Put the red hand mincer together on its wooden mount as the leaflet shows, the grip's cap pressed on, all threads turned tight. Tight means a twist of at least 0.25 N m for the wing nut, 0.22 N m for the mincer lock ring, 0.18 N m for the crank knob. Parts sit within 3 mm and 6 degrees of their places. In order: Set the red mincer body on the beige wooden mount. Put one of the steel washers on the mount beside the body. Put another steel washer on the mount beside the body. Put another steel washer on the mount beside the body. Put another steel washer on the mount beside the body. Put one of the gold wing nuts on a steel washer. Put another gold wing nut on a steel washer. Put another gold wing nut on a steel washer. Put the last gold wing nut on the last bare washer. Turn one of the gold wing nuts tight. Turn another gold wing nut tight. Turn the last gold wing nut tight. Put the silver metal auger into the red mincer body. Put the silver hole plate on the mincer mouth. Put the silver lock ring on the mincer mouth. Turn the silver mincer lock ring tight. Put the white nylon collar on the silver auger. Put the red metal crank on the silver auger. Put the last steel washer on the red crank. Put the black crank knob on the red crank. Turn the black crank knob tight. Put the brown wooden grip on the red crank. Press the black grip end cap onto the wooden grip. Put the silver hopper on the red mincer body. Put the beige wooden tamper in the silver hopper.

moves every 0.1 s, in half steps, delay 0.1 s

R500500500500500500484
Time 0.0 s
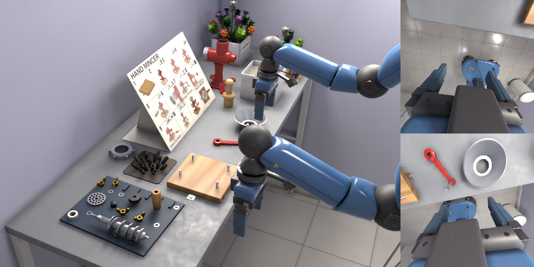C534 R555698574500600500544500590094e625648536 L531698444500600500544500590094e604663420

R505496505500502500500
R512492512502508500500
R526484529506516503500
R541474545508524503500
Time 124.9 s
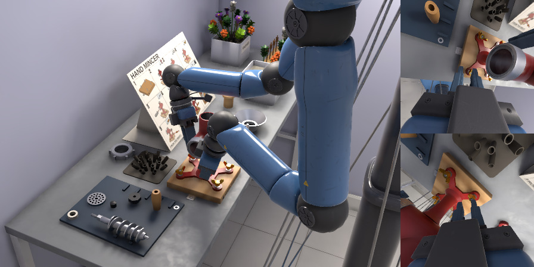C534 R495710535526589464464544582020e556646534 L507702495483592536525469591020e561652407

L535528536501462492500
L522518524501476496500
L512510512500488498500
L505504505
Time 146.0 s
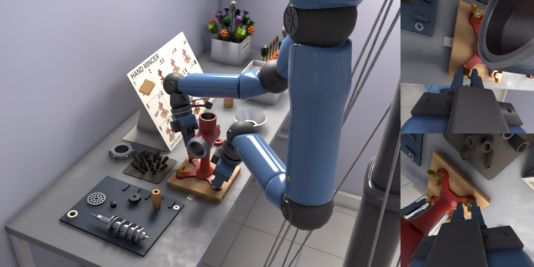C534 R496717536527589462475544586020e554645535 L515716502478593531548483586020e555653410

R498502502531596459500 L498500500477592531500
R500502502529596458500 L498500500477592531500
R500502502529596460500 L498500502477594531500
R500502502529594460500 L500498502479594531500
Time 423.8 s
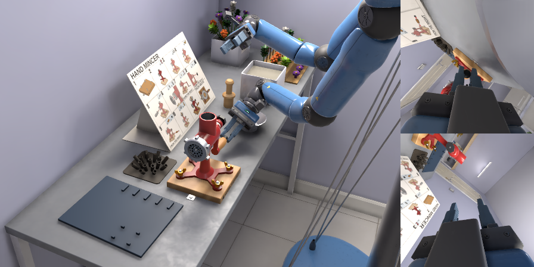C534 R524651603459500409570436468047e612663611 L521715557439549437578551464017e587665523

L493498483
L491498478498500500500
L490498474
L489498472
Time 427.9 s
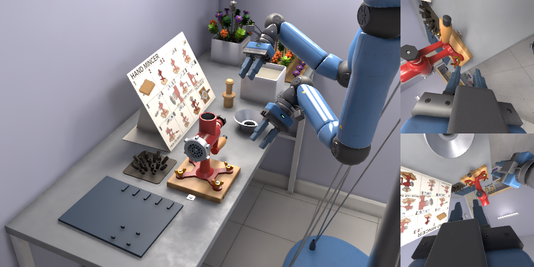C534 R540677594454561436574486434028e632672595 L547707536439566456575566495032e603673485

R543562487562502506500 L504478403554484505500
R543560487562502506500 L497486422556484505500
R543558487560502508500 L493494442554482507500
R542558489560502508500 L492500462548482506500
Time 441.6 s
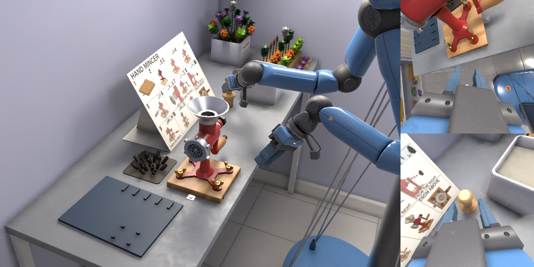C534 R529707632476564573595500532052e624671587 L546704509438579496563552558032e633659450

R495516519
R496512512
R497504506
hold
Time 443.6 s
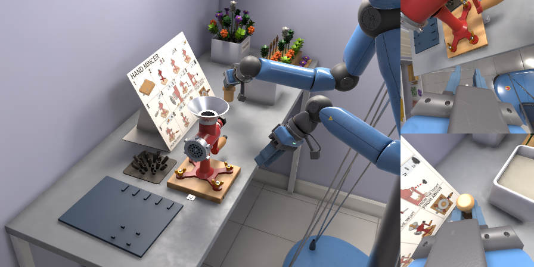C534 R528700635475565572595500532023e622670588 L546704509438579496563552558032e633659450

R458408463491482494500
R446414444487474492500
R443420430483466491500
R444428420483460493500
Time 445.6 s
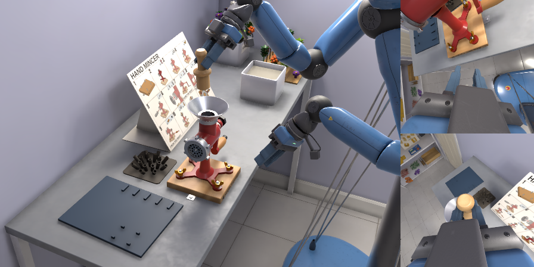C534 R501637531444567452437503578023e590652573 L546704509438579496563552558032e633659450

R523538445496470513500
R513548474497484508500
R505548493497494504500
R502536500
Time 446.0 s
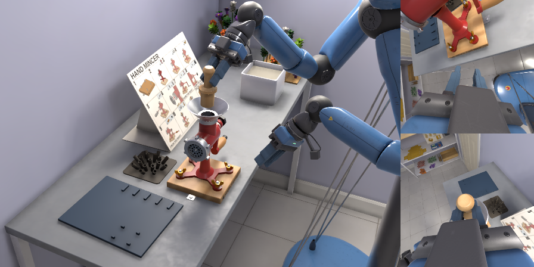C534 R505645521449561440423499564023e596657573 L546704509438579496563552558032e633659450

R502520500
R500508500
hold
hold
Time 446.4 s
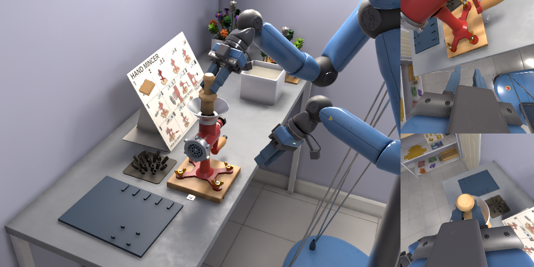C534 R505649521449561439423499564023e599659574 L546704509438579496563552558032e633659450

hold
hold
R504502501503498496500
R506504503505498495500
R504508503
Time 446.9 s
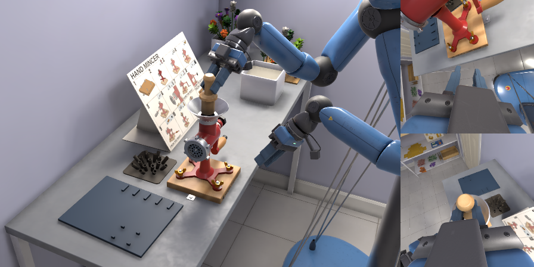C534 R506650521451563440422500563023e598658573 L546704509438579496563552558032e633659450

R502512500502500498500
R498512498
R497508495
R498506498
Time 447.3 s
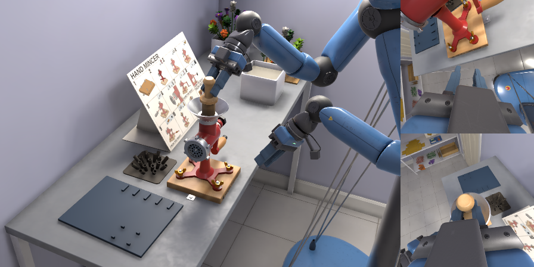C534 R506652521452564441422500563023e598659573 L546704509438579496563552558032e633659450

R500506500
R502506502
R502504502
hold
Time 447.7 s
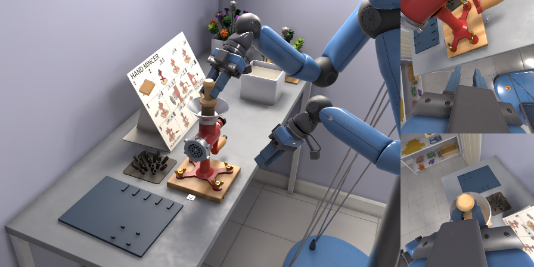C534 R506654521452564441422500563023e599659573 L546704509438579496563552558032e633659450

hold
hold
R500514500
R500530500
R502540500
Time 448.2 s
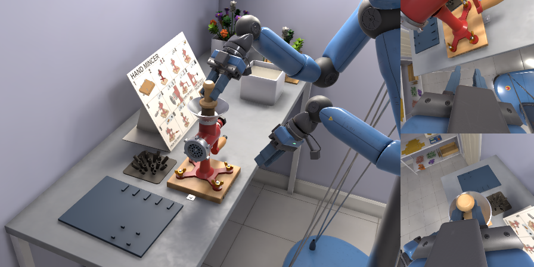C534 R506656521452564441422500563023e600659574 L546704509438579496563552558032e633659450

R502540500
R502532500
R500518500
R500508500
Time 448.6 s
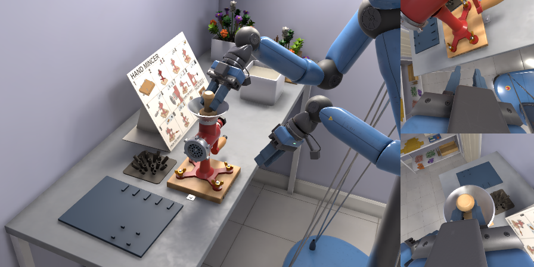C534 R506664521451564441422500563023e603662575 L546704509438579496563552558032e633659450

hold
hold
R502502502500500498521
hold
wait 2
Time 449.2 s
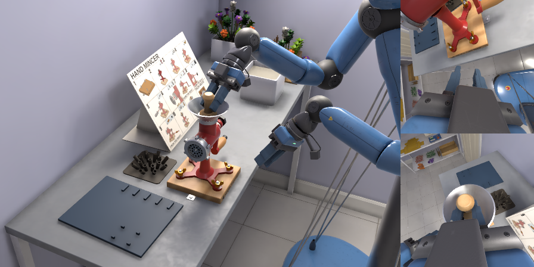C534 R506664521452564440422500563025e603662575 L546704509438579496563552558032e633659450

R500498500
hold
hold
hold
R505492507
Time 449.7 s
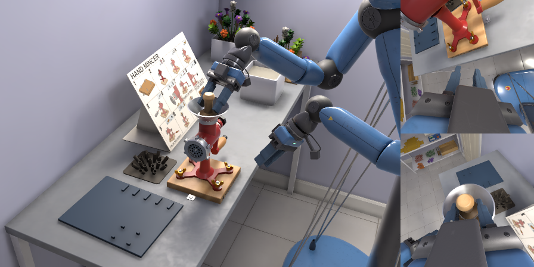C534 R506664521452564441422500563044e603662575 L546704509438579496563552558032e633659450

R513482516
R525468531
R534456540
R537450547
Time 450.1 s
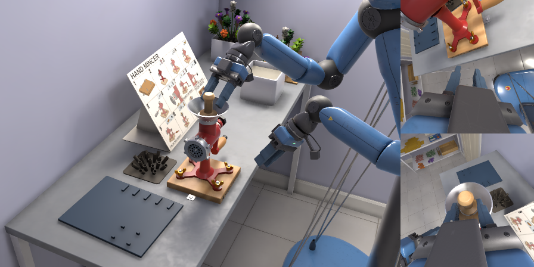C534 R509660525452564441422500563044e604663576 L546704509438579496563552558032e633659450

R537450547
R534456542
R527462535
R518474523
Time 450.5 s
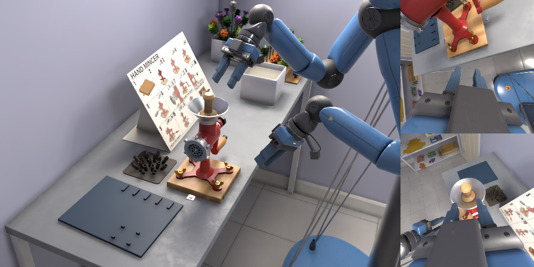C534 R517650535452564441422500563044e606663579 L546704509438579496563552558032e633659450

R510484514
hold
R502498500
hold
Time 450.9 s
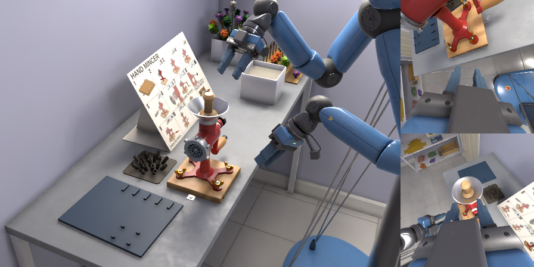C534 R520646538452564441422500563044e605663581 L546704509438579496563552558032e633659450

hold
hold
hold
hold
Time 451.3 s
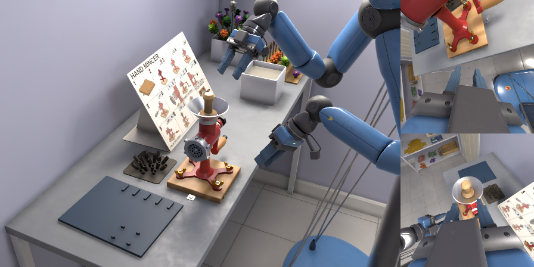C534 R520646538452564441422500563044e605663581 L546704509438579496563552558032e633659450

hold
hold
hold
hold
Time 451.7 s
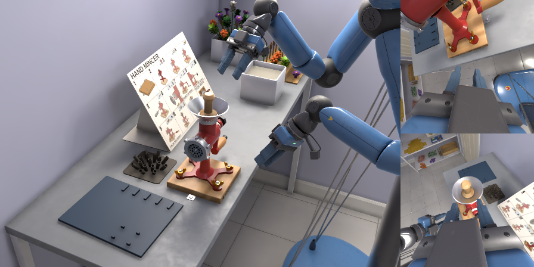C534 R520646538452564441422500563044e605663581 L546704509438579496563552558032e633659450

done
